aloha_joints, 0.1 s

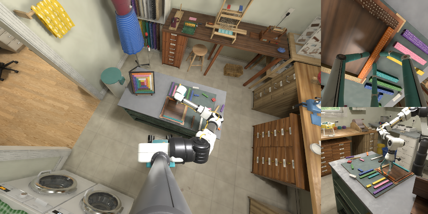R joints 41 42 -64 106 47 -89 75, 545 -212 33, 12 -5 -99, 94 -33 13, 38, tips 0 -25 199, 22 12 199, -21 13 199. Torso joints 485. Base. Camera 33 -9 1165, 36 0 -93, -1 -100 0
[0.721, 0.727, -1.115, 1.850, 0.818, -1.550, 1.315, 0.21, 0.000, -0.025, 0.199, 0.022, 0.012, 0.199, -0.021, 0.013, 0.199, 0.485, 0.000, 0.000, 0.000]

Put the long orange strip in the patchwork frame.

[0.730, 0.731, -1.108, 1.864, 0.829, -1.567, 1.317, 0.22, 0.000, -0.025, 0.199, 0.024, 0.013, 0.200, -0.022, 0.013, 0.199, 0.485, 0.000, 0.000, 0.000]
